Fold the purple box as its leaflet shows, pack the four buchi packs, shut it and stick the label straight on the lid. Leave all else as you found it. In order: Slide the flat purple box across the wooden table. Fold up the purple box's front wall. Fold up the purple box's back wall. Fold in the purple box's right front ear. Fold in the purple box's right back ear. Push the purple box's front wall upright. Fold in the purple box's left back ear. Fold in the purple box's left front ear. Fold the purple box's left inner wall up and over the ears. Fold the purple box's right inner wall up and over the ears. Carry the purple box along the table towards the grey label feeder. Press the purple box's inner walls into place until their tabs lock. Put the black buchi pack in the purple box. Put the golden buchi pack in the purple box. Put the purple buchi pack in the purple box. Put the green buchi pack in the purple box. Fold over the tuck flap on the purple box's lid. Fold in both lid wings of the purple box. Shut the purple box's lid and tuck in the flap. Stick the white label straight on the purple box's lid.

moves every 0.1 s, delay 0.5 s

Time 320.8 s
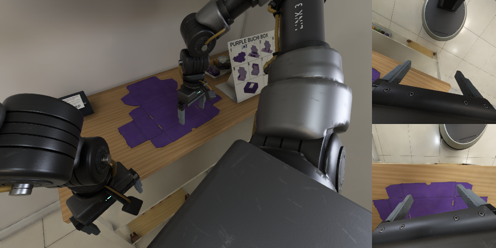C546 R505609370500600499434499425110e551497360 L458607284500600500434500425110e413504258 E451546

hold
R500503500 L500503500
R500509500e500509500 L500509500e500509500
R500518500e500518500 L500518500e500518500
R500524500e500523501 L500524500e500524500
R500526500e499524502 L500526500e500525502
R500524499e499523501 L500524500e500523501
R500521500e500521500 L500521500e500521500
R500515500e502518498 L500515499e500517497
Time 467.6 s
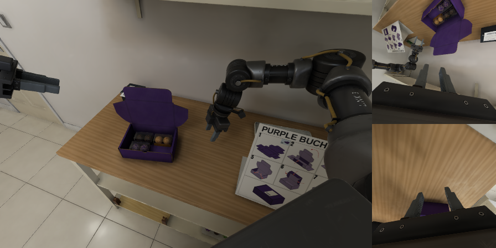C546 R528637370481598502525507403053e594552349 L412561349574553541452500588028e356539258 E476546

R556505505509483495500
R556504501509484494500
R556504496507485494500
R556504492506486493500
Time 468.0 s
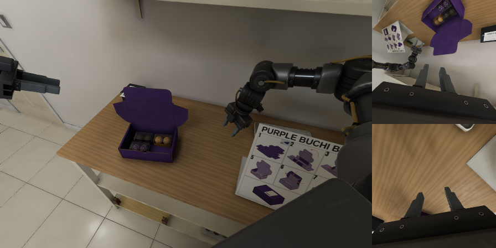C546 R550640378481598510548518414053e609552340 L412562349574553541452500588028e356539258 E476546

R555503489504488493500
R555502487503489492500
R555501486502490492500
R555501485501490492500
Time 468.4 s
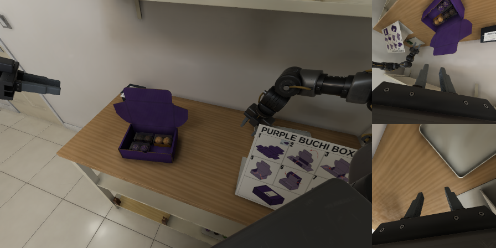C546 R577643380486597520571524433053e626553325 L412562349574553541452500588028e355540258 E476546

R555501485500491492500
R555500486499492492500
R554500486499493492500
R555500484498493492500
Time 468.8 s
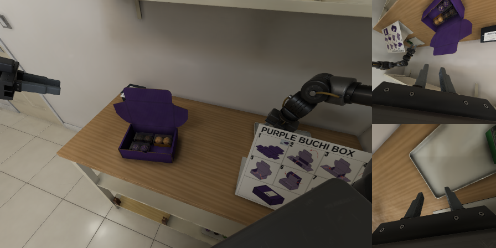C546 R600644375493597523583519447053e637553311 L412562349574553541452500588028e355540258 E476546

R555500484498493493500e508502480
R543499488498495494500e505502485
R521499494e502503493
Re500502500
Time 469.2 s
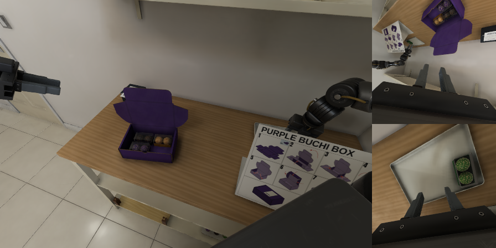C546 R624644368501598521590508458053e643553300 L412562349574553541452500588028e355540258 E476546

hold
hold
R500500500
R501507501500500500510
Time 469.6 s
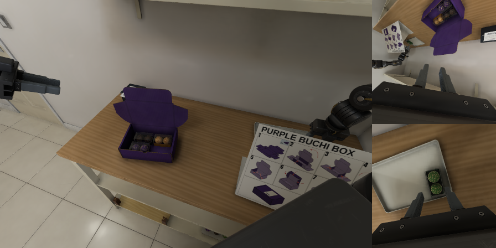C546 R641644363507598519594500465053e645554294 L412562349574553541452500588028e355539258 E476546

R502519504
R501525507
R501525507
R501523505501500500500
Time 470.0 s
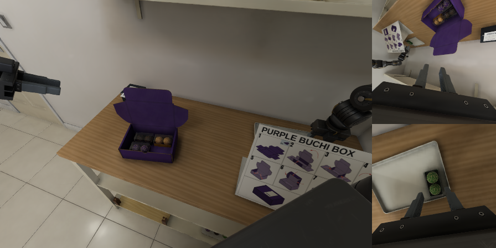C546 R641644363507598519594500465053e645554294 L412563349574553541452500588028e356540258 E476546

R502521503
R501516502
hold
R500501501
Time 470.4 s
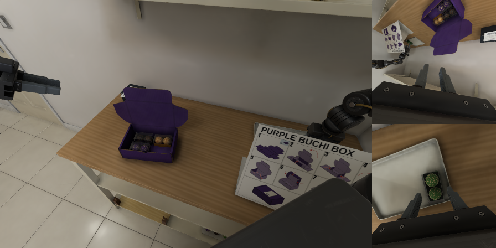C546 R641653366507598519594500465063e643554300 L412563349574553541452500588028e355540258 E476546

hold
hold
hold
R500500500500500500480
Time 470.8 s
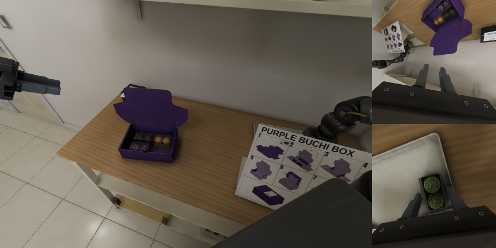C546 R642660367507598519594500465063e641555304 L412562349574553541452500588028e355540258 E476546

hold
hold
hold
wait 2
R500483499
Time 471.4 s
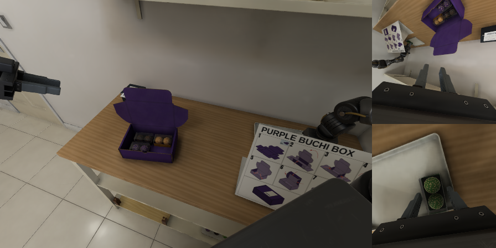C546 R642660367507598520594500465062e641555304 L412562349574553541452500588028e355540258 E476546

R499467500500499500500
R494462501500498500500
R486467504499496499500
R470478509498492499500
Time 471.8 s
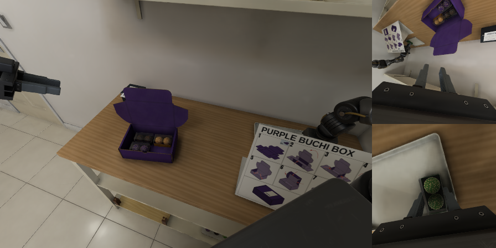C546 R642660367507598520594500465045e641555304 L412563349574553541452500588028e355540258 E476546

R455489515498488499500
R449494517498486499500
R447495516498485499500
R447494514498485499500
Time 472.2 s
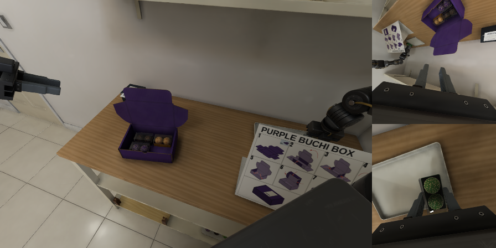C545 R639646368507598520595500467045e643553299 L412562349574553541452500588028e355540258 E476546

R447494512498485499500
R446495512498485500500
R446496511499485501500e478496530
R446497509499485501500e478495527
